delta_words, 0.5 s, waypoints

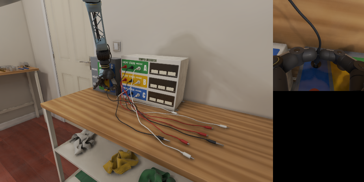R -201 344 993, 9 98 17, -90 1 44, 4, tips 0 -15 158, 30 125 157, 0 12 159, -30 124 158. Camera 1222, 1 33 94, 100 -3 0

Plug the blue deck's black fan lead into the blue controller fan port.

R right 9 up 5 away 16 tipaway 3 ccw 1 tipright 2 close 4t500520486i500501499m500469478r500502498
